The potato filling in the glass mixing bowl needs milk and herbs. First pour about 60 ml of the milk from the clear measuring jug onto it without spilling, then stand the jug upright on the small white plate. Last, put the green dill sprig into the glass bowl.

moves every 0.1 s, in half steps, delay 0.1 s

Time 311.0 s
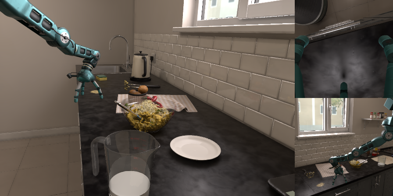C516 R417587561500600500547500588148t500416653i573542653m427542653e397504522

hold
R499490511501502498500
R500476529505504494500
R504460549507508488500
R511446564509514483500
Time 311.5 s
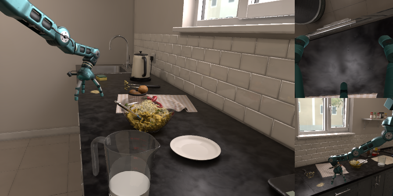C516 R417584565503600502549497587148t500416653i573542653m427542653e396503523

R525438562509522474500
R548436550507530469500
R571440529506536465500
R588444509506542463500
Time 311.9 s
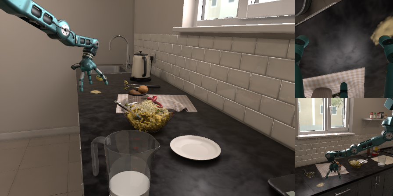C516 R425571576523597505561481577148t500416653i573542653m427542653e395495528

R595450490503546461500
R602452478503548460500
R600456466503548461500
R602456457503548461500
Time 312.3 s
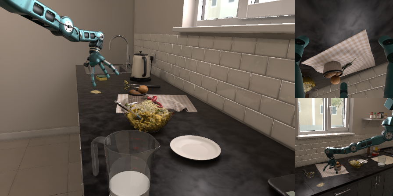C516 R446560573550587494575461553148t500416653i573542653m427542653e400491529

R599458447504548463500
R597458440504548463500
R593460433504548463500
R591458427504548463500
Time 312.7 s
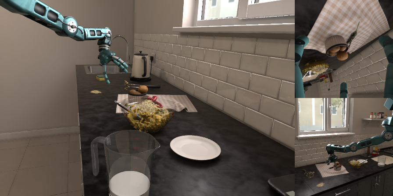C516 R467551561565572475576439525148t500416653i573542653m427542653e406492525

R587460420504550465500
R583460415506550465500
R575460409504548465500
R571462403504548465500
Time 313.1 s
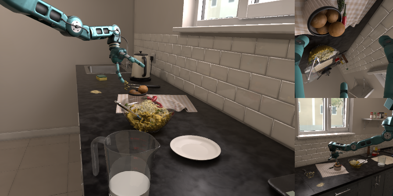C516 R485542542569555453561421497148t500416653i573542653m427542653e413491520

R566464399506550465500
R562464394506550465500
R555464390504548465500
R550466387504548465500
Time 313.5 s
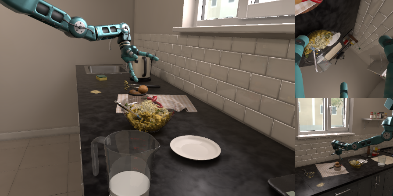C516 R498533520559541431534409476148t500416653i573542653m427542653e420492512

R545468384507546467500
R540468382507546467500
R533470380507546467500
R528470377505544467500
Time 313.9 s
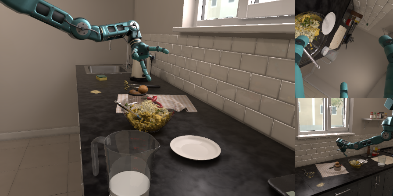C516 R507526494541532415501406465148t500416653i573542653m427542653e427494503

R523472376505544467500
R517474376505542467500
R512474373505542467500
R508476372505540469500
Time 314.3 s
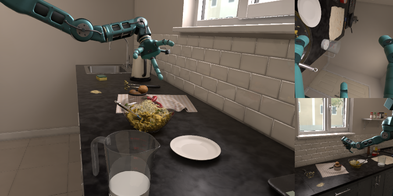C516 R510520468519528406468411467148t500416653i573542653m427542653e433495491

R503474372505538469500
R497476371504538472500
R493478373504536472500
R489476374502534472500
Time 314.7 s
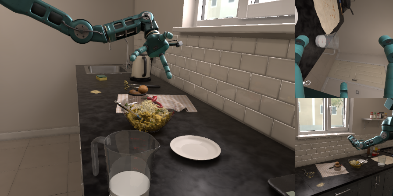C516 R510515440498530405441422477148t500416653i573542653m427542653e437497478

R483476374502532472500
R481476374503530474500
R477476373503530474500
R475474374501528477500
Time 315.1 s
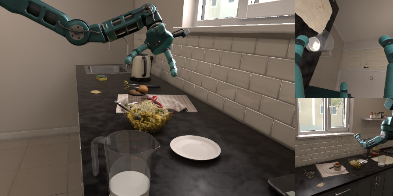C516 R505511414482534408423436491148t500416653i573542653m427542653e438498464

R473474381502526479500
R473476389500522479500
R476480407501518481500
R480484427500514485500
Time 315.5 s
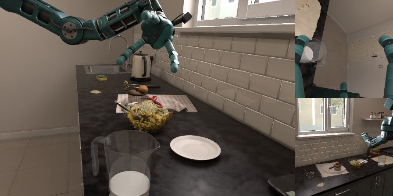C516 R499506389471539412414450506148t500416653i573542653m427542653e439496451

R489490455500510492500
R494496481
R499498498500500500500
hold
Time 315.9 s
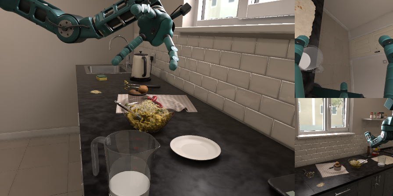C516 R497504381468541414412454511148t500416653i573542653m427542653e439495444

hold
hold
R500502500
R500506500e500508500
R500516500e500518500
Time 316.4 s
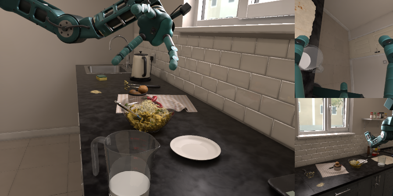C516 R497504381468541414412454511148t500416653i573542653m427542653e439495444

R500526500e500528500
R500536500e500536500
R498546501e498544501
R498554501e496548501
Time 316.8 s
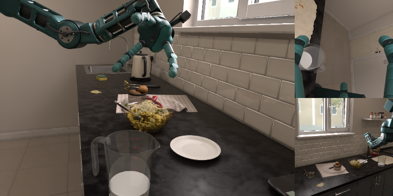C516 R497509381468541414412454511148t500416653i573542653m427542653e439500444

R500550500e498546501
R500548500e500546500
R500544500e500546500
R500542500e500546500
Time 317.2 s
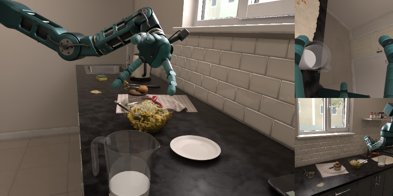C516 R497520381468541414412454511148t500416653i573542653m427542653e438510444

R500544500e500546500
R500548500e500546500
R498548501e498546501
R498542501e500542500
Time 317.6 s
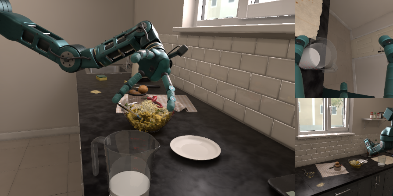C516 R497530381468541414412454511148t500416653i573542653m427542653e438520444

R501538502e500540500
R501538502e500540500
R500540500e500542500
R500542500e500544500
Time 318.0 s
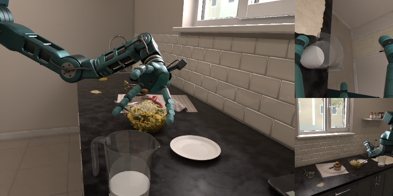C516 R497539381468541414412454511148t500416653i573542653m427542653e438529445

R500544500e500544500
R500542500e500544500
R500544500e500546500
R500546500e500548500
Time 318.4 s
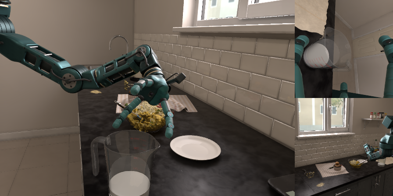C516 R497548381468541414412454511148t500416653i573542653m427542653e438538445

R500542500e500546500
R500534500e502542499
R498522501e502530499
R498512501
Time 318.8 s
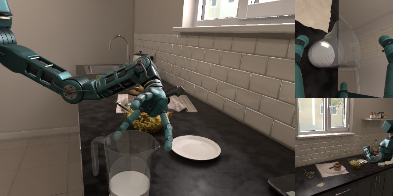C516 R497557381468541414412454511148t500416653i573542653m427542653e439548444

hold
hold
hold
R499502496
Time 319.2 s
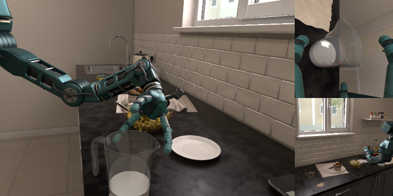C516 R497558381468541414412454511148t500416653i573542653m427542653e439549445

R494512479
R488522460
R483528444
R482526439
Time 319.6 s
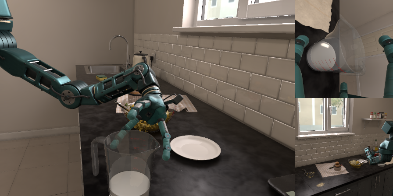C516 R495561376468541414412454511148t500416653i573542653m427542653e437551442

R481522445
R482514455
R487506464
R489506470
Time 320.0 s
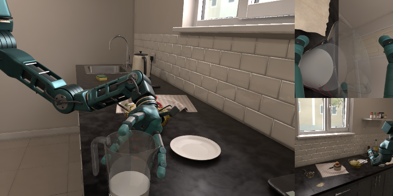C516 R491565365468541414412454511148t500416653i573542653m427542653e434553436

R492504479
hold
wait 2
Rt500505500i495497500m505497500
Rt500511500i491495500m509495500
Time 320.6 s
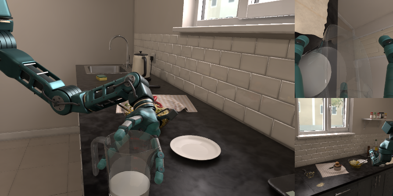C516 R490566361468541414412454511148t500416653i573542653m427542653e433553434

Rt500511500i490494500m510494500
Rt500509500i491495500m509495500
Rt500495500i491495500m509495500
Ri491495500m498501500
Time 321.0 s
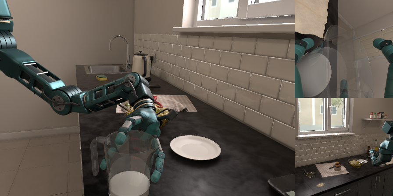C516 R490566361468541414412454511129t500426652i562536653m437536653e433553434

Ri491495500
Ri491495500
Rt500510501i496497500m509495501
Rt500521502i484491499m524486501
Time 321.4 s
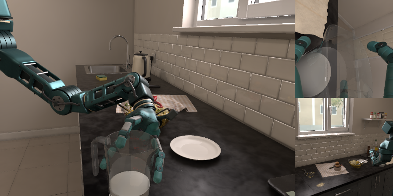C516 R490566361468541414412454511127t500419652i552530653m435537653e433553434

Rt500531502i473484496m536479499
Rt500530501i472484494m538478497
Ri479488495m538478497
Rt500526502i493496499
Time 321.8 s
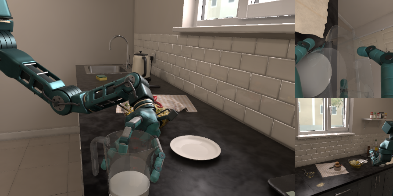C516 R490566361468541414412454511101t500428653i529516650m439535653e433553434

R500486500i500500502m538479498
R500464500
R503444510500494500500
R507440525501482502500i499500499m539479498
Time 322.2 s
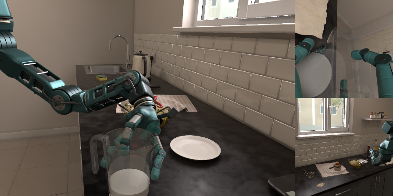C516 R490563361468540414412454511098t500426652i522513650m438536652e434552434

R512454540501470504500
R514476548500462506500m539479498
R517492551500458506500m540479498
R517496551500458506500i501500501m540479498
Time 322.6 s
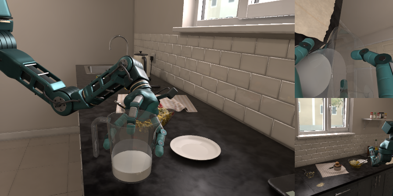C516 R493554368485540410413452493097t500426652i522512649m438536652e433556437

R519496551498458507500m540479498
R521494550496456507500m540479498
R523492549496458507500m540480498
R523492548494458508500m540480498
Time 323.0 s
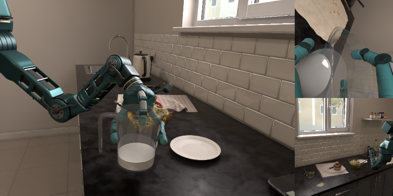C516 R499553379512538408422447467098t500426652i522513650m438536652e428563440

R524492545492458509500i499500499m540480498
R525492543492458507500m540480498
R525490543492458507500m540480498
R525492541490458507500m540480498
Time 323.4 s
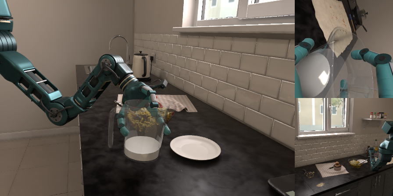C516 R505552389538535414438441448097t500426652i522513649m438536652e426567442

R524492539490458507500m541481498
R525490536489458505500t499527502m541481498
R525488536489456505500t499527502m541481498
R525490536487458506500t499527502m541481498
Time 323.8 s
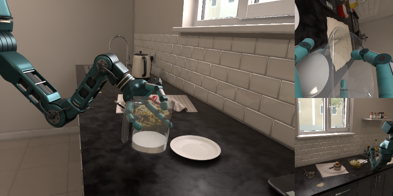C516 R511550397561531427459434437097t500426652i522512649m438536652e424568441

R525490534487458506500t499527502m541481498
R525490534487458506500t499527502m541481498
R525488534487458506500m541482498
R527490534487458506500m541482498
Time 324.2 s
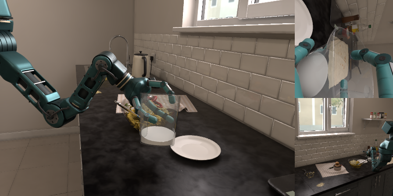C516 R517549405580528447482427434097t500427652i522512649m438536652e425567439

R527490534487458506500t499527503m541482498
R527488534487458506500t499527503i501500501m542482498
R525488534485458507500t499527502m542482498
R525488536485458507500t499527502m542482498
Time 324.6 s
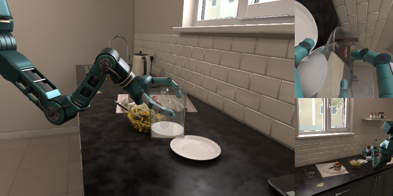C516 R524547413591528471505421439097t500426652i522513649m438536652e427563436

R527488540485458507500t499527502m542483498
R526488544483460505500t499526502m541483498
R520490552478462502500t499526502m541483498
R515492562475464501500t499526502m541484498
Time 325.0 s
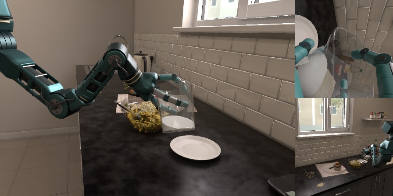C516 R530545422595530496524415453097t500427652i523513650m438536652e432555434

R501494573470470498500t499526502i501500500m541484498
R485500582464482492500t499525502m541485498
R474504581463492488500t499525502m541485498
R471504571467496487500t499525503m541485499
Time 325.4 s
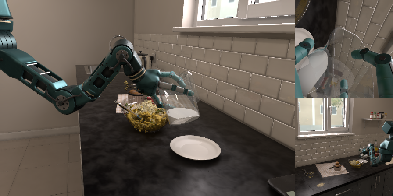C516 R531544437595529510530407478098t500427652i523513650m438536652e434556440

R476502553474498489500t499526503m541485498
R482502537481500493500t499526503m541485498
R488500522488502495500t499526503m542485498
Rt499527503i499500500m542485498
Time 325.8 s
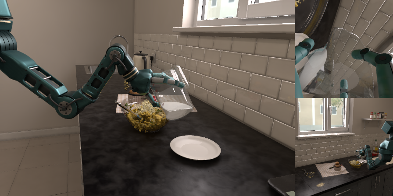C516 R526545449597524506524403497098t500426652i523513650m438536652e430563450

R499498502t499527503m542485498
Rt498527503m542485498
Rt498527503m542485498
Rt498526503m542486498
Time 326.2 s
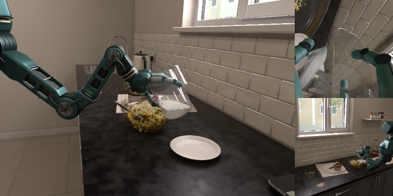C516 R526545450597523505523403499098t500426652i523513650m438536652e430564452

Rt498526503m542486498
R496496501t498526503i501500500m542486498
Rt498526503m542487498
Rt498526503m542487498
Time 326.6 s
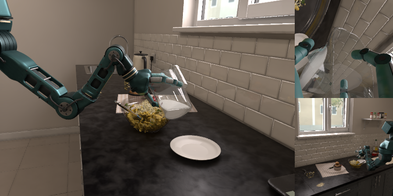C516 R525545450597523505523403499098t500426652i523513650m438536652e430564452

Rt498526503m542487498
Rt498526503m542487498
Rt498526503m543487498
Rt498526503i499500500m543487498
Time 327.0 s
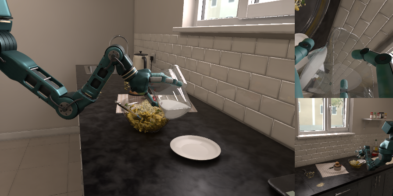C516 R525545450597523505523403499098t500426652i523513650m438536652e430564452

Rt498526503m543487498
Rt498526503m543487498
Rt498526503m543487498
Rt498526503m543487498
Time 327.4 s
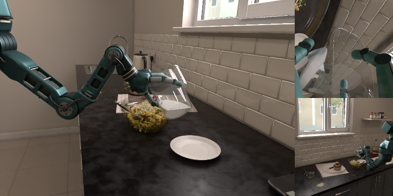C516 R525545450597523505523403499098t500426652i523513650m438536652e430564452

R498498501498500499500t498525503i501500500m542488498
R498496501495500497500t498525503m542488498
R497494503491500497500t498525503m542488498
R495490506486500494500t498525503m542488498
